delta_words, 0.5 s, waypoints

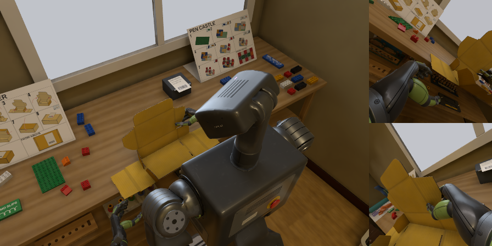R -34 982 897, -81 26 -52, -58 -24 78, 0, tips 19 50 119, 21 62 125, 5 59 124, -12 56 122, -28 58 109. L -207 1097 549, 56 25 79, 82 0 -57, 65, tips 15 -7 124, 21 -86 125, 4 -87 125, -12 -87 122, -28 -89 109. Base. Camera 1082, 0 73 68, 100 0 0

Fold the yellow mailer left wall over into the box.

R right 1 down 8 tipright 1t491519488i499472486m500493497r500501500l500500500 L right 12 up 32 away 37 tipaway 1 tipright 1 close 1t500500500i500500500m500500500r500501500l500500500 B500500500
